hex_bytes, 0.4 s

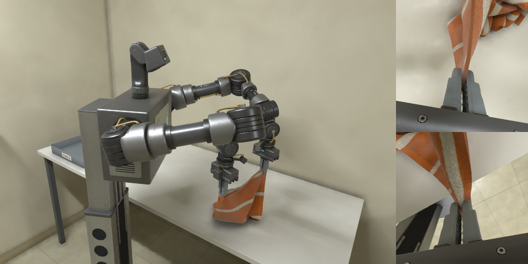R 123 637 982, 0 100 0, 62 0 -78, 4. L 319 617 1139, 0 100 0, -63 0 78, 4. Base. Camera 850, 1 36 93, 100 -4 0

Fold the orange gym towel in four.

8198F15767FE80D5F8FFF7F991656F806803622F16800800800
